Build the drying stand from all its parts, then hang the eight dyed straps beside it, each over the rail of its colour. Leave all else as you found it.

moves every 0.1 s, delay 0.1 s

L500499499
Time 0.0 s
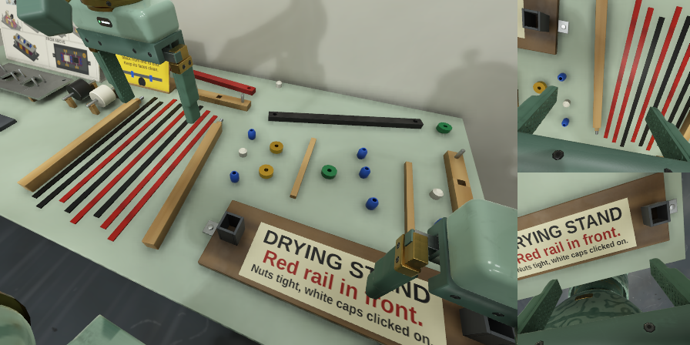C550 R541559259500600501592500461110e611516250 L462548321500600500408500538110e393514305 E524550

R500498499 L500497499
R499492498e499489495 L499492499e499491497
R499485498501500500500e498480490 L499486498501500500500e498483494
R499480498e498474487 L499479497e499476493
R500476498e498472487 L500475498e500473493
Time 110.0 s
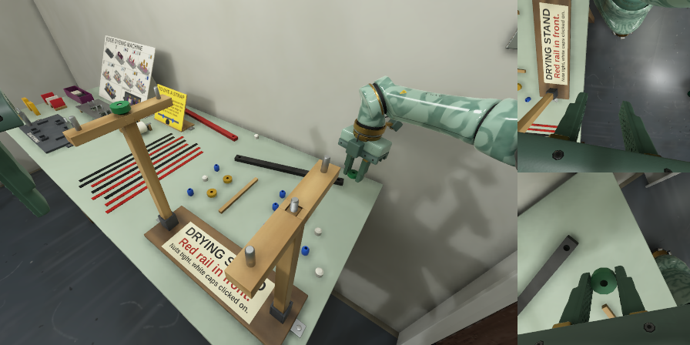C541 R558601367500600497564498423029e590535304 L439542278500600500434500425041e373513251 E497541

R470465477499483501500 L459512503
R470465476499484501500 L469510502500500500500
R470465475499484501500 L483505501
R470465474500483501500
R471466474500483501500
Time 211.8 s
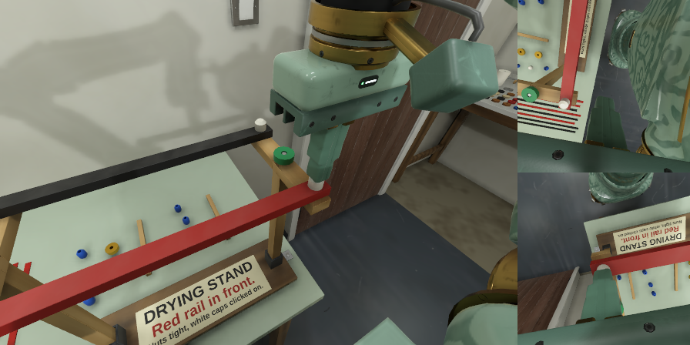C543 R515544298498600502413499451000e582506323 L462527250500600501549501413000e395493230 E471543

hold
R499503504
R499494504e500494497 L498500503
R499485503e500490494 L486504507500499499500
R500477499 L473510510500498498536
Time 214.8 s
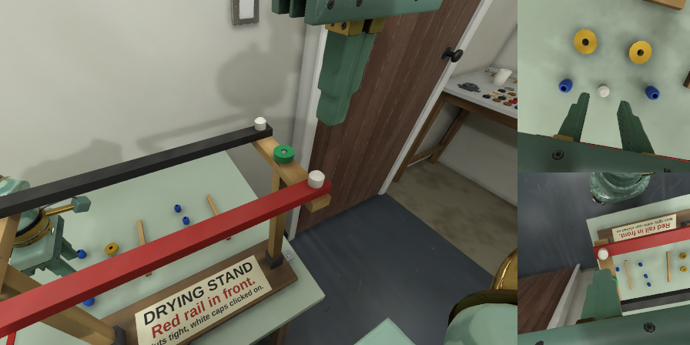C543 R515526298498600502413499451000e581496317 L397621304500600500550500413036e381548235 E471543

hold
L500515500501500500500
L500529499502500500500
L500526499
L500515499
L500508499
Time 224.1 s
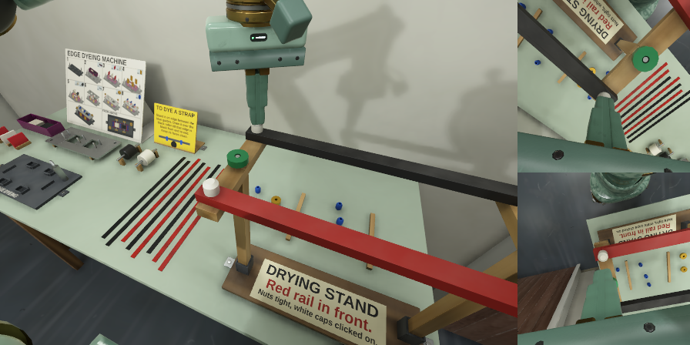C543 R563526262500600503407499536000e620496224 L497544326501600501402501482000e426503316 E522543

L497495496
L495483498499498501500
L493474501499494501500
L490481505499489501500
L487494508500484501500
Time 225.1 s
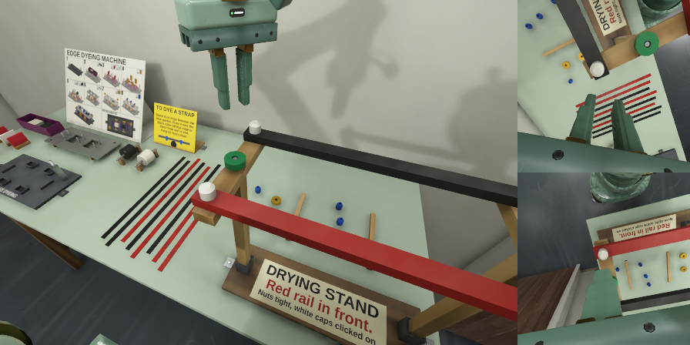C543 R563526262500600503407499536000e620496223 L487541331499600498419499442021e419503313 E522543

L490517507500482500500
L491517507500482501500
L491518506500482501500
L491519505500482500500
L491520506500482500500
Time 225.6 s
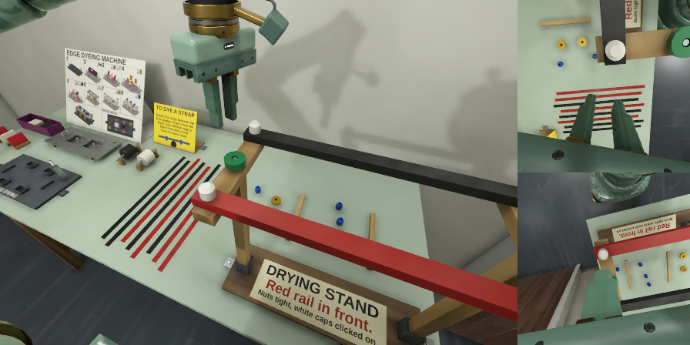C543 R563526262500600503407499536000e620496223 L482551335500600498444498417021e414510315 E522543

L491520506500482500500
L491520505500482500500
L491520505500482500500
L492520505500482500500
L492520505500482500500
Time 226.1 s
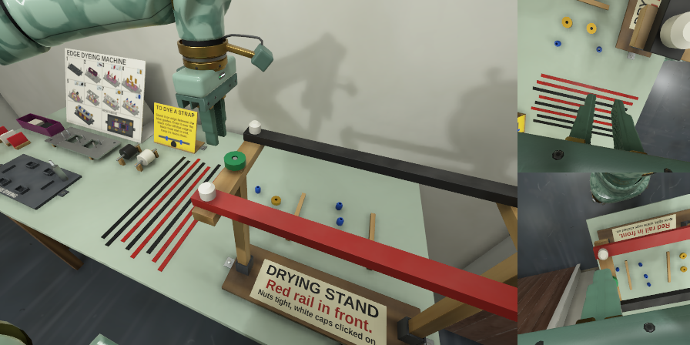C543 R563526262500600503407499536000e620496223 L477563338500600497476497403021e409517315 E522543

L491521505500482500500
L491521505500482500500
L491521505501482500500
L492521504501482501500
L492521504500483501500
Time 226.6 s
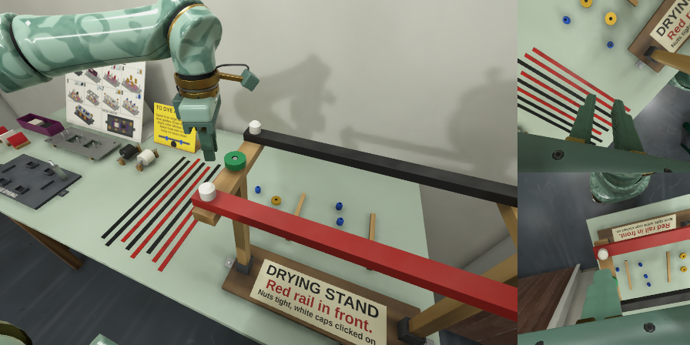C543 R563526262500600503407499536000e620496223 L473575341501600498510498401021e405525315 E522543

L491521505500483500500
L491521505500482500500
L491521504500482500500
L491521504501482500500
L491521504501482500500
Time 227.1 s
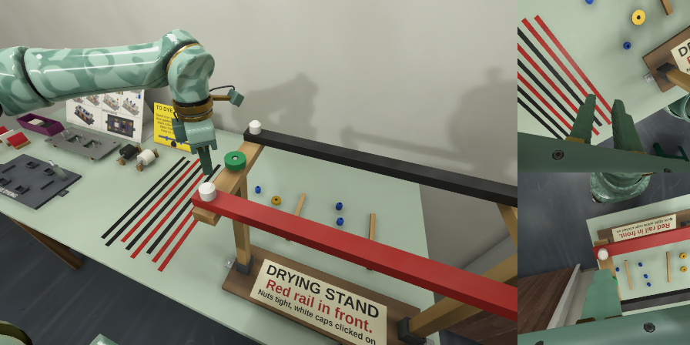C543 R563526262500600503407499536000e620496223 L468587343501600498543498410021e401532314 E522543

L491522504500482500500
L490522504500482500500
L490522504501482501500
L491523504501482501500
L491523504500482500500
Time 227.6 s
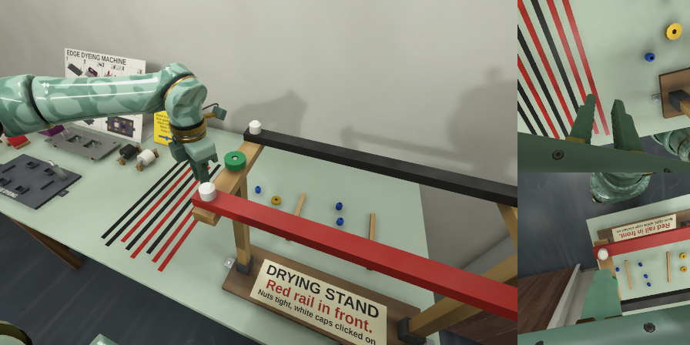C543 R563526262500600503407499536000e620496223 L463600346501600499572499430021e398538312 E522543

L490524504500482500500
L490525503501482500500
L491527503501482500500
L491529504501483500500
L493530502501487500500
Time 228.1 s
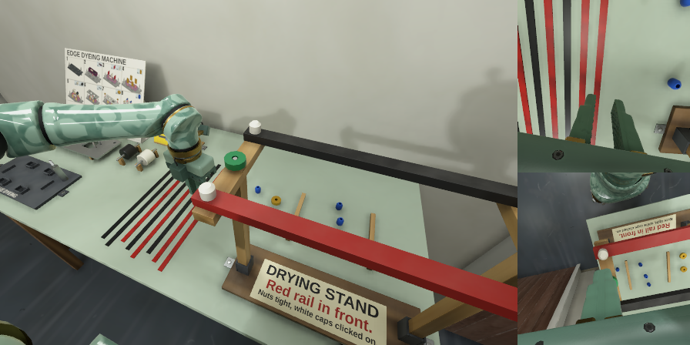C543 R563526262500600503407499536000e620496223 L457615348501600500591499459021e396545310 E522543

L495528501500492500500
L498517500
hold
hold
hold
L500518500501500501500
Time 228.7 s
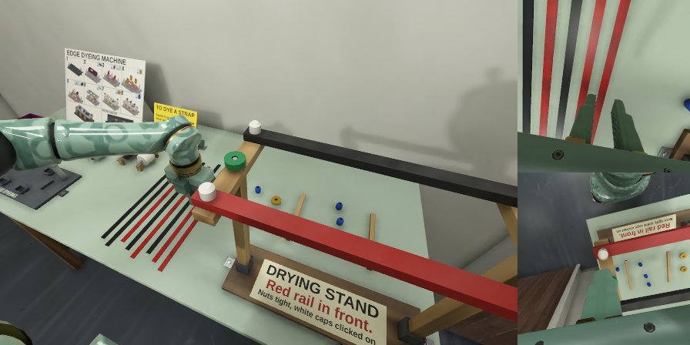C543 R563526262500600503407499536000e620496223 L456623348501600500594499465021e396549310 E522543

L500534500
L500527499501500500500
L500512499
L500505499
L500503500
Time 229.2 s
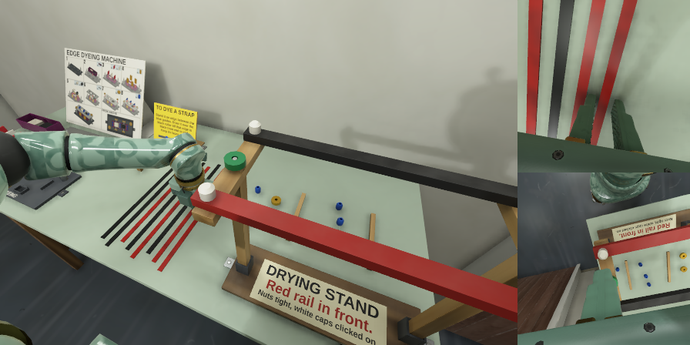C543 R563526262500600503407499536000e620496223 L456634348500600501594500465021e398554311 E522543

hold
hold
L500503500500500500479
hold
hold
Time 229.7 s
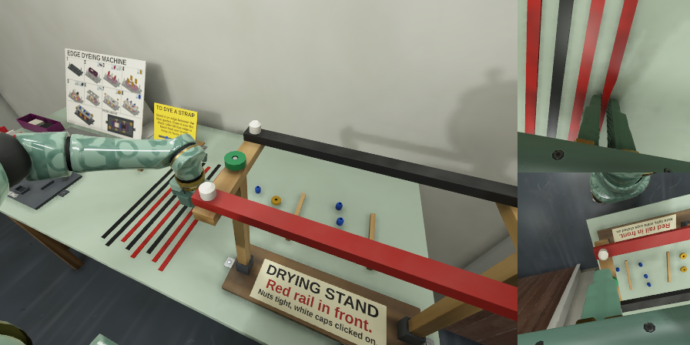C543 R563526262500600503407499536000e620496224 L456634348500600501594500465010e398554311 E522543

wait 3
R512507498 L500487499
R525515496 L500470498
R534521495 L501455499
R537524496499500499500 L501449499
R538526497499500499500 L501448499
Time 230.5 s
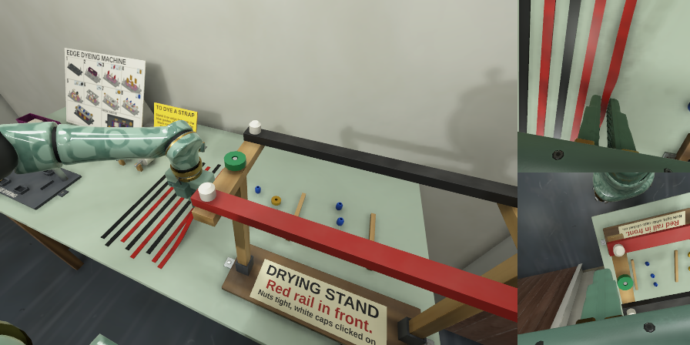C543 R575533261500600502407499536000e626505215 L456619348500600502594500465010e395547310 E522543

R537526498 L502448499
R532523497 L504447497
R524517497 L506447494
R513509498 L507448493500500500500
L508449493
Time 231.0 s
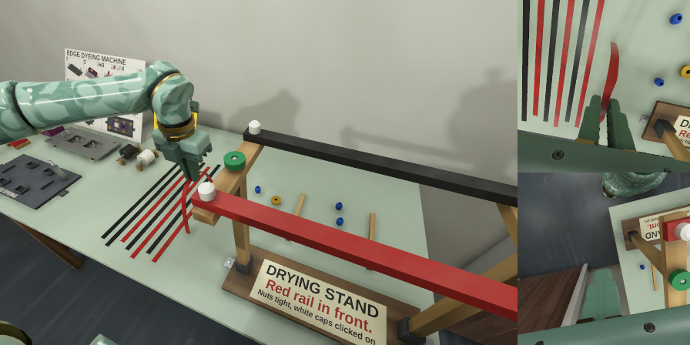C543 R591545260500600502407500536000e631516205 L458590346501600502594500465010e394536310 E522543

R500500500 L509449492500501500500
L510449491501501500500e507475502
L510450489e509474502
L510450488501500500500e511473501
L510451488
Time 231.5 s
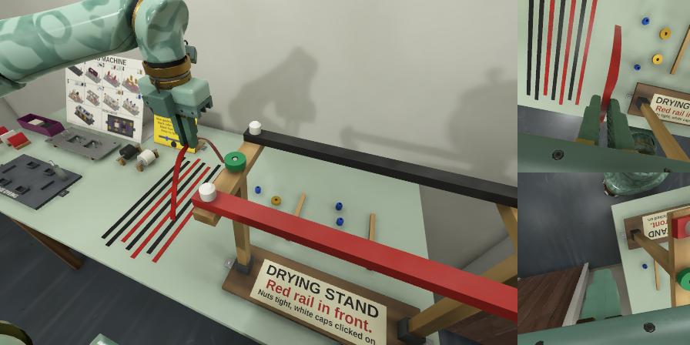C543 R592546261501600502407500536000e631516205 L464563341501600503594500465010e399523311 E522543

L511451487501500500500
L512451485
L512452484501500499500
L513452483502500499500
L514453482502500499500
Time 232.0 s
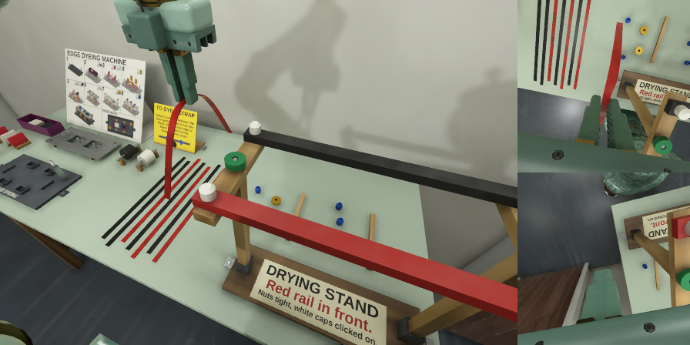C543 R592546261501600502407500536000e631516205 L471535333502600506594500465010e406507310 E522543

L516455480501500499500
L518456478501500499500
L520458476501500498500
L522460474501499498500e521469484
L525465472501499498500
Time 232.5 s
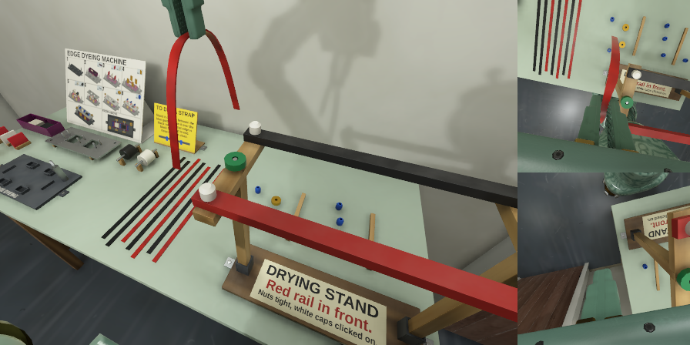C543 R592546261501600502407500536000e631516205 L481511322504600508594499465010e418490304 E522543

L529470469
L531479466499500499500
L533487463
L533496461498500500500
L533503460497500501500
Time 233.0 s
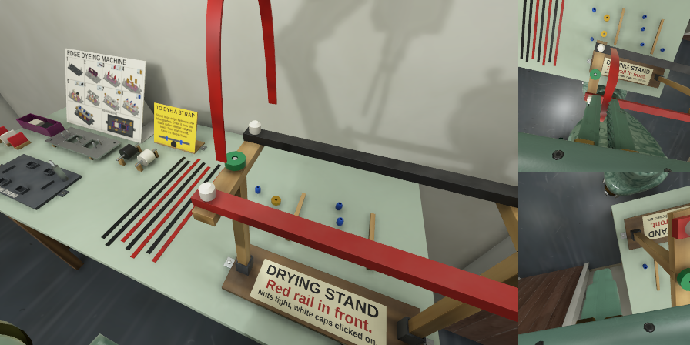C543 R592546260501600502407500536000e631516205 L498499303505600508594498466010e434481300 E522543

L533510460496500501500
L532515462496500502500e535503503
L530521465497501502500e535506503
L529527467497501502500
L528534473
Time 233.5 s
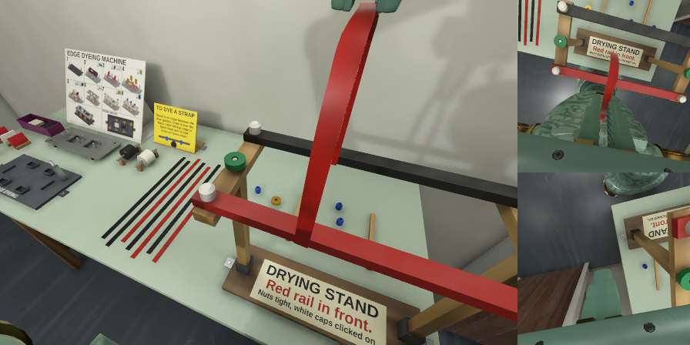C543 R592546261501600502407500536000e631516205 L516507283501600502594500465010e455483302 E522543

L527540481498500501500
L521545489499500500500
L515549494
L508551498
L502550500
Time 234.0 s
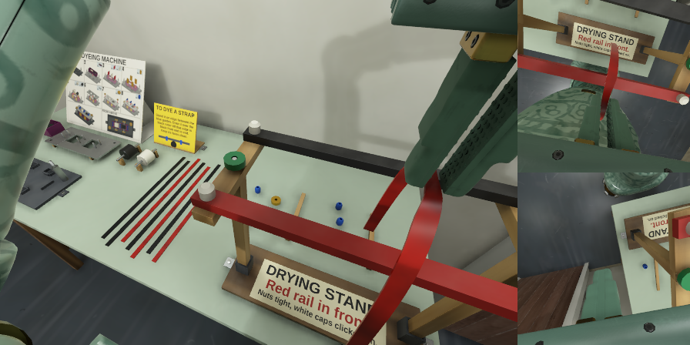C543 R592546260501600502407500536000e631516205 L528531275500600500594500465010e468499311 E522543

L499543500e506532516
L499533500
L499518499
hold
L500500500
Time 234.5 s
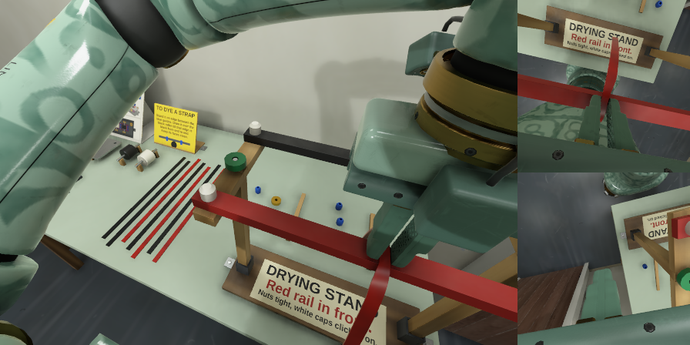C543 R592546261501600502407500536000e631516205 L528548276500600500594500465010e470510316 E522543

hold
L500500500501500500512
hold
L500500500500500500500
hold
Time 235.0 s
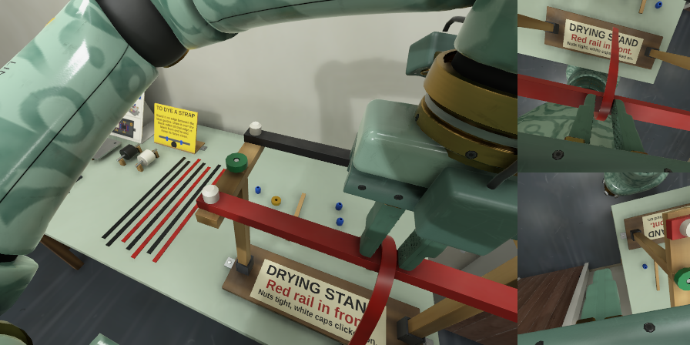C543 R592546261501600502407500536000e631516205 L528548276500600501594500465022e470510316 E522543

hold
L497493504
L492482510
L482478521
L472482532
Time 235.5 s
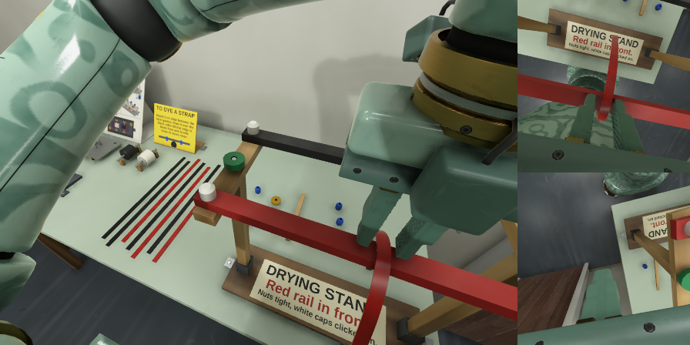C543 R592546261501600502407500536000e631516205 L526544279500600501594500465022e463506316 E522543

L465488538
L463492539
L462496539500500500500
L462499538500499500500
L461504538500499499500
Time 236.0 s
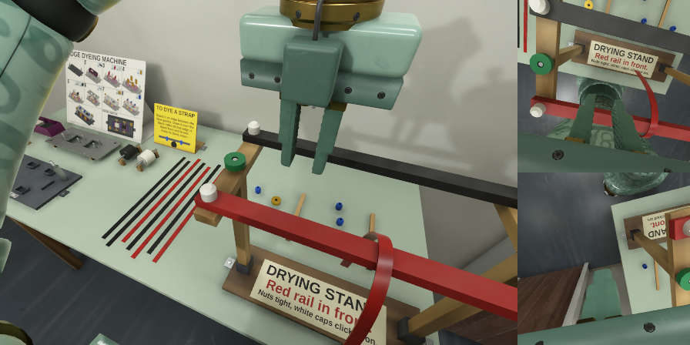C543 R592546261501600502407500536000e631516205 L506539300501600500594499465022e436506319 E522543

L461508537500499499500
L462513535
L464519534500499500500
L466526533
L469531531
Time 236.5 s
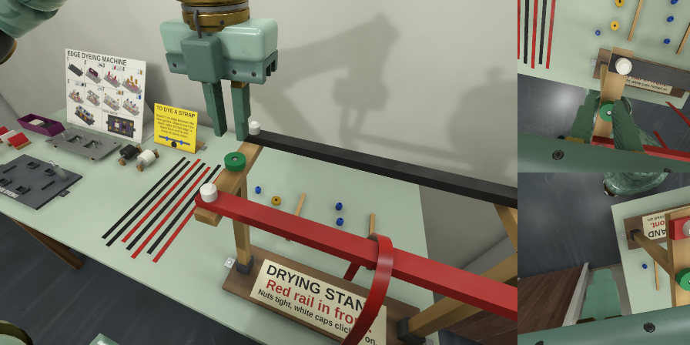C543 R592546261501600502407500536000e631516205 L485546319503600499594497467022e412514316 E522543

L472536528500500500500
L475540526
L478542525500500501500
L479543524500501501500
L480544523
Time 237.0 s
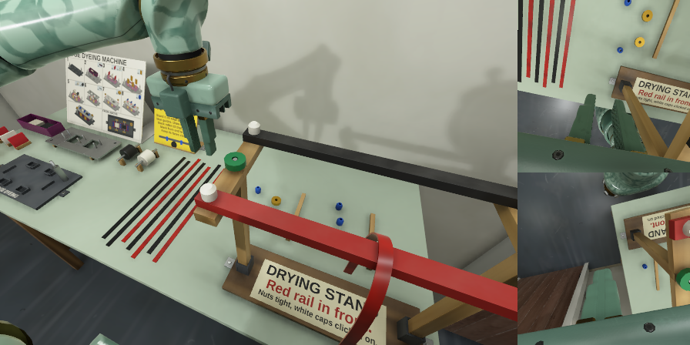C543 R592546261501600502407500536000e631516205 L471567334503600498594497467022e400527312 E522543

L481545521
L482546520501500501500
L482546520
L482547519
L483547518501501500500
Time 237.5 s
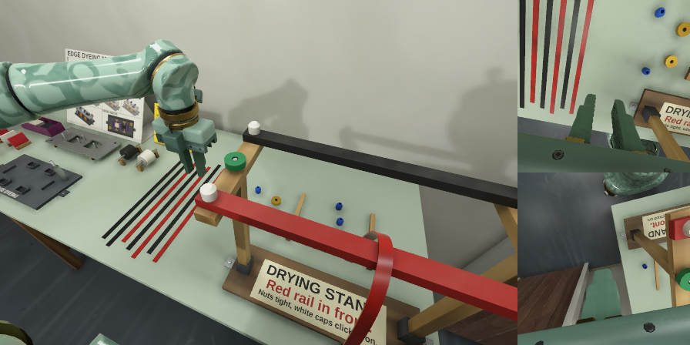C543 R592546261501600502407500536000e631516205 L460593345501600498594498466022e395538310 E522543

L483548517502501501500
L483548516
L487543513
L492536508
L497523504501500500500
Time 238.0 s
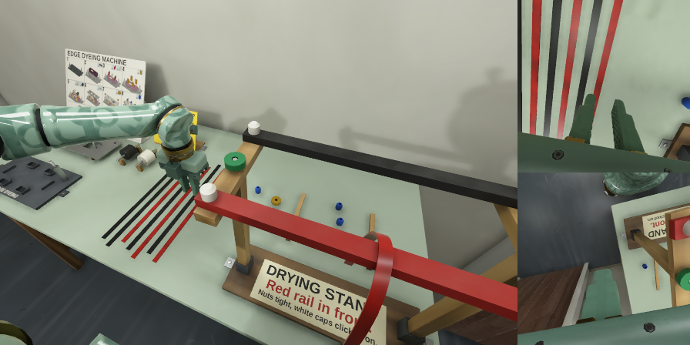C543 R592546261501600502407500536000e631516205 L451619353500600499594500465022e395547310 E522543

L500509501
L500501500501500500500
hold
hold
L501510499501500500500
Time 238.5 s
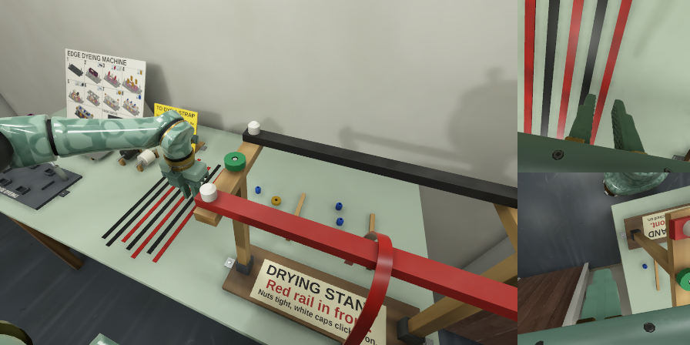C543 R592546261501600502407500536000e631516205 L450623354500600501594500465022e396548310 E522543

L501527499
L501529499501500500500
L501517499
L500507499
L499504499
